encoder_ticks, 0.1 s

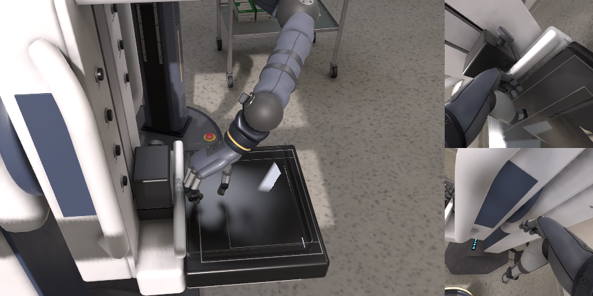R joints 119 8 -93 110 -99 89 -78, 434 72 312, 0 0 -100, 100 0 0, 96, tips 15 -12 123, 21 106 124, 4 106 125, -13 107 122, -28 104 102. L joints 49 60 -56 71 108 -60 -78, 567 398 28, 15 4 -99, -36 93 -2, 33, tips 15 -21 124, 21 -73 126, 4 -66 124, -13 -73 122, -28 -75 109. Torso joints 572. Camera 1145 589 723, -70 -20 -68, -27 96 0
3398,2143,990,3295,920,3059,1157,96,15,-12,123,21,106,124,4,106,125,-13,107,122,-28,104,102,2603,2734,1415,2855,3271,1365,1162,33,15,-21,124,21,-73,126,4,-66,124,-13,-73,122,-28,-75,109,572

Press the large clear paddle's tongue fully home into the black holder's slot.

3397,2147,990,3297,919,3058,1155,96,15,-12,123,21,106,124,4,106,125,-13,107,122,-28,104,102,2607,2743,1413,2864,3263,1351,1168,84,15,-2,124,21,-97,124,4,-111,120,-13,-89,122,-27,-89,109,572
